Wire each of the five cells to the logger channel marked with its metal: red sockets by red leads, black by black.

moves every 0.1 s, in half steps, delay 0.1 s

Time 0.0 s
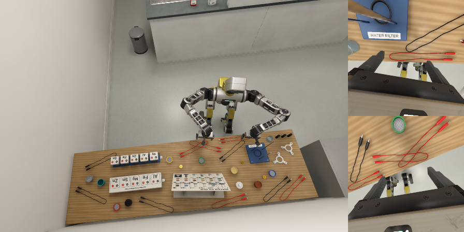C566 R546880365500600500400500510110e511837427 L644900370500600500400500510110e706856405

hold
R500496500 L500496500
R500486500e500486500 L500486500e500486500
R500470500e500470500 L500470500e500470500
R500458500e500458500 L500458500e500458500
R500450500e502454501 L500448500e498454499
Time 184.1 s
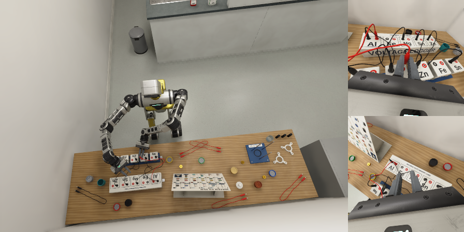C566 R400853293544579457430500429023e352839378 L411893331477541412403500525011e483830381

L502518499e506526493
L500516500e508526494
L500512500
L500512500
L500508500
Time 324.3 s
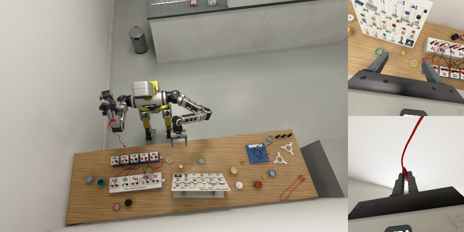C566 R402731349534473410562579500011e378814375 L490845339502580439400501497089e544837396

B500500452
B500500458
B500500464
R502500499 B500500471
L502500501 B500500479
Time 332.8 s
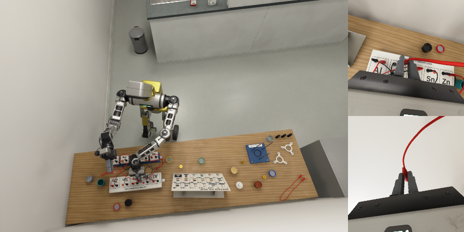C566 R397777284526501404512599504011e368836379 L417883280507577436400501491010e469843362

R481588501502498507500 L499578502499500502500
R489562501 L499556502
R496530501 L500528500
hold
hold
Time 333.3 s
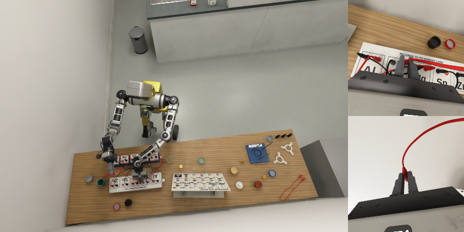C566 R393793284527503404508600506011e364848380 L417897280506577436400500490010e468850362

hold
hold
hold
hold
L500512500
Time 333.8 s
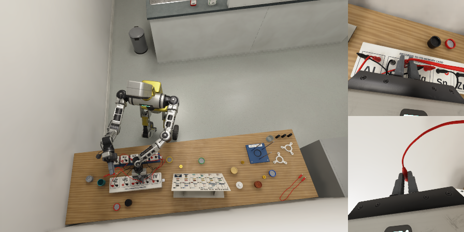C566 R393793284527503404508600506011e365848380 L417897281506577436400500491010e468850362

L500524500502500501500
L500528500
L500522500502500499500
L499518502
L499514502
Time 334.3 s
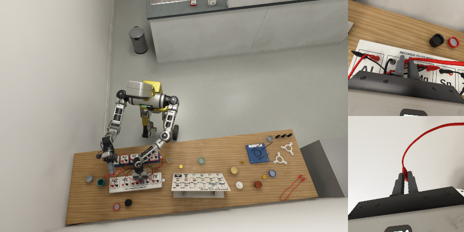C566 R393793284527503404508600506011e365848380 L417903280506578437400500490010e467852363

L500514500
L500514500
hold
hold
hold
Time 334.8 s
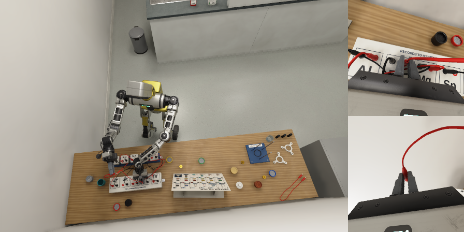C566 R393793284527503404508600506011e365848380 L417905280506577437400501491010e467854363

L500504500
L500510500
L499518502
L499526502
L499530502
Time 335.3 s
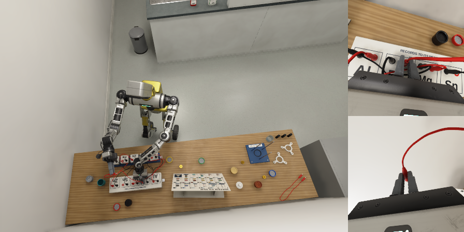C566 R393793285527503404508600506011e365848380 L417908280506577437400500491010e466855363

L499530504e499506504
L499528504
hold
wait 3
R501500498 L499512502
R500500500 L499502502504502501513
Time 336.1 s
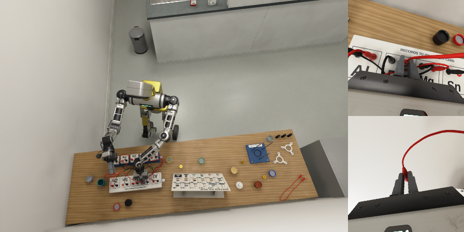C566 R393793285527503404508600506011e365848380 L417909280506577436400500490010e466855363

L499500502
L499498502
hold
L502494501
L501480513
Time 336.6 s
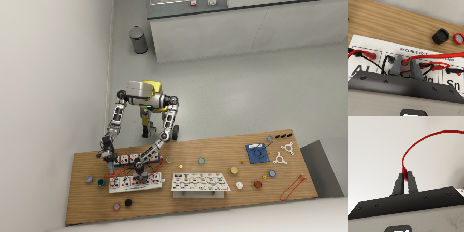C566 R393793285527503404508600506011e364848380 L417908281506578437400500491023e467854363

L497460526
L495440534
L496426536
L498408537e529448494
R500504500499500502500 L504394538e526440495
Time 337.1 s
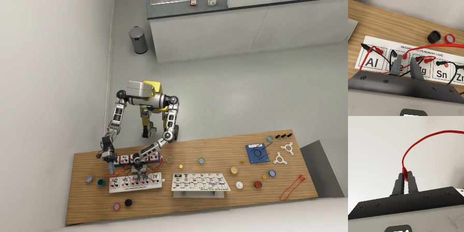C566 R393793285527503404508599506011e364848380 L416891289505577437400500491023e475846361

R489526503496500513500 L523388538e544436500
R478554504495502526500 L547394532e560444502
R465584507493504540500 L576404524
R459602513490504549500e437576530 L595416518
R455616520491504556500e428580540 L606428513
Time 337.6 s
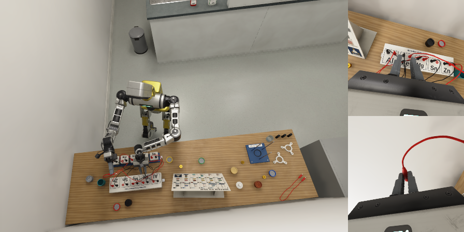C566 R387809287524505403481598500011e355861383 L431865297505577437400500492023e493832362

R455616527492504558500e428574548 L605436511
R459614536493502560500e428566556 L587448508
R460612545493502560500e428560565 L563464505
R462610554495502563500e427550573 L532482503
R466606561496500565500
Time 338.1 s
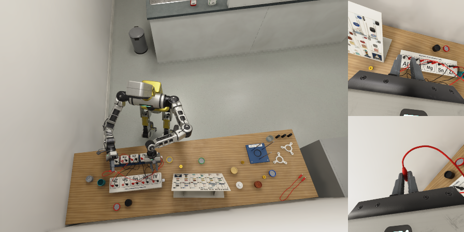C566 R376839297517510402432573496011e336879399 L450853299505578437400500491023e509828367

R472598571495498567500 L500500500
R476596576495498567500
R482586580496498565500
R486576579499496562500
R489576568499496554500
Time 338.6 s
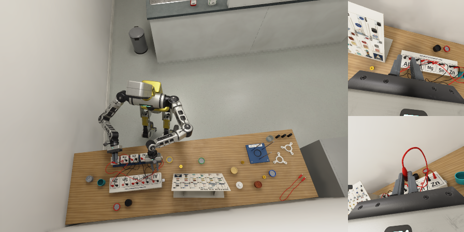C566 R370863318511516402402521492011e320884421 L450853299505578437400500491023e509828367

R492582552499496541500e470504560
R496586530499498525500e488516549 L500500500
R498586514e506528537
R499576504499500502500
R500562500
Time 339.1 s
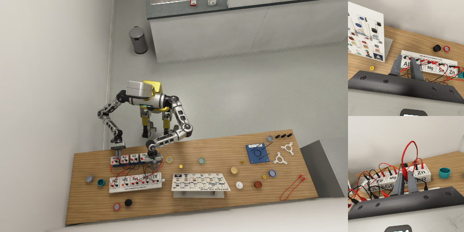C566 R369885326510517402401500490011e318889434 L450852299505578437400500491023e509828367

R500536500
hold
hold
hold
hold
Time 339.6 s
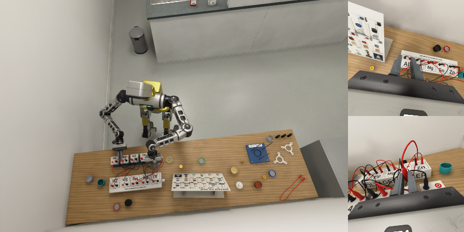C566 R369890326510517402400500490011e319891436 L450853299505578437400500491023e509828367

hold
hold
R500512500
R500524500
R500528500
R498522499
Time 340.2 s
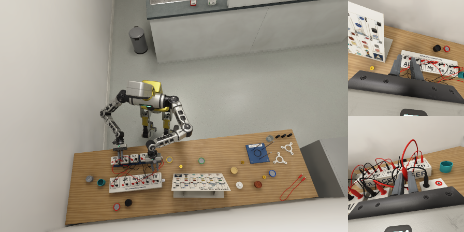C566 R369893326510517402401500490011e320893437 L450853299505578437400500491023e509828367

R500518500
R500516500
R500514500
R500512500
R500508500
